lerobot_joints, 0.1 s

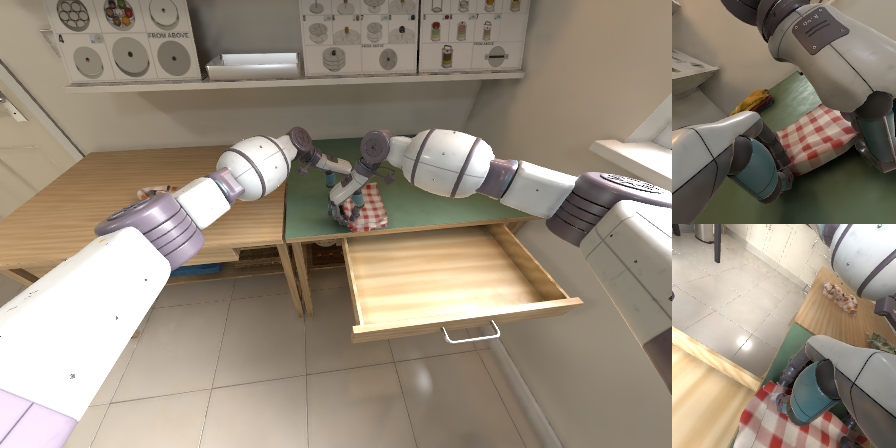R joints 103 42 -79 90 96 -69 -46, 754 -135 803, -2 -17 -99, 3 98 -17, 5, tips 22 49 150, 30 72 152, 6 76 153. L joints 103 10 -74 50 108 -58 -61, 896 -141 801, 2 -18 -98, -6 98 -18, 5, tips 23 -47 150, 30 -71 152, 6 -74 153. Torso joints 372. Base. Head -9 46. Camera 235 -12 1323, 69 -10 -72, -15 -99 0
{"right_j1.pos": 103.4, "right_j2.pos": 42.2, "right_j3.pos": -79.1, "right_j4.pos": 89.5, "right_j5.pos": 96.1, "right_j6.pos": -68.8, "right_j7.pos": -45.5, "right_grip.pos": 4, "right_thumb_x.pos": 22.2, "right_thumb_y.pos": 49.0, "right_thumb_z.pos": 150.0, "right_index_x.pos": 29.8, "right_index_y.pos": 72.0, "right_index_z.pos": 152.1, "right_middle_x.pos": 6.0, "right_middle_y.pos": 76.3, "right_middle_z.pos": 152.9, "left_j1.pos": 103.0, "left_j2.pos": 9.9, "left_j3.pos": -74.0, "left_j4.pos": 49.9, "left_j5.pos": 108.0, "left_j6.pos": -58.5, "left_j7.pos": -60.9, "left_grip.pos": 4, "left_thumb_x.pos": 22.8, "left_thumb_y.pos": -47.0, "left_thumb_z.pos": 150.3, "left_index_x.pos": 29.5, "left_index_y.pos": -71.4, "left_index_z.pos": 152.4, "left_middle_x.pos": 6.0, "left_middle_y.pos": -73.7, "left_middle_z.pos": 152.5, "t1.pos": 372.2, "forward.pos": 0.0, "left.pos": 0.0, "turn_left.pos": 0.0, "pan.pos": -8.6, "tilt.pos": 45.8}

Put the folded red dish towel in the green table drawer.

{"right_j1.pos": 103.3, "right_j2.pos": 42.3, "right_j3.pos": -79.1, "right_j4.pos": 89.3, "right_j5.pos": 96.1, "right_j6.pos": -68.8, "right_j7.pos": -45.9, "right_grip.pos": 0, "right_thumb_x.pos": 23.2, "right_thumb_y.pos": 53.7, "right_thumb_z.pos": 149.0, "right_index_x.pos": 29.7, "right_index_y.pos": 68.8, "right_index_z.pos": 151.8, "right_middle_x.pos": 6.0, "right_middle_y.pos": 73.3, "right_middle_z.pos": 152.9, "left_j1.pos": 102.9, "left_j2.pos": 9.4, "left_j3.pos": -73.9, "left_j4.pos": 49.3, "left_j5.pos": 108.0, "left_j6.pos": -58.5, "left_j7.pos": -61.2, "left_grip.pos": 0, "left_thumb_x.pos": 22.8, "left_thumb_y.pos": -54.0, "left_thumb_z.pos": 148.3, "left_index_x.pos": 29.5, "left_index_y.pos": -66.4, "left_index_z.pos": 151.4, "left_middle_x.pos": 6.0, "left_middle_y.pos": -72.4, "left_middle_z.pos": 152.0, "t1.pos": 372.1, "forward.pos": -0.1, "left.pos": 0.0, "turn_left.pos": 0.0, "pan.pos": -8.7, "tilt.pos": 45.8}
